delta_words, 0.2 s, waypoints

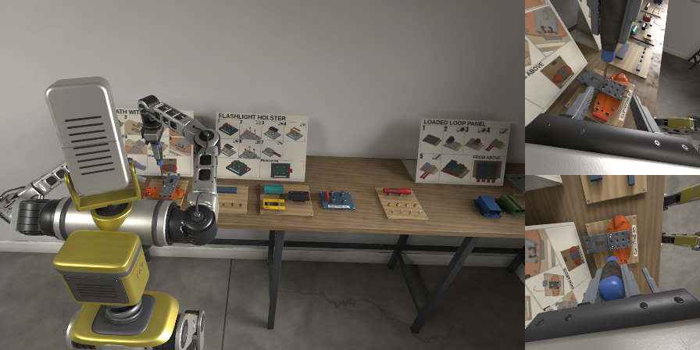R -390 722 1082, -1 100 0, 6 0 -100, 29. L -453 794 1043, 80 55 23, 25 4 -97, 66. Base. Camera 916, 2 60 80, 100 -4 0

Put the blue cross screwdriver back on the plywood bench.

R right 5 up 8 near 4 ccw 7 tipleft 3 close 9 L right 4 up 16 near 9 tipaway 1 close 4 B500500500
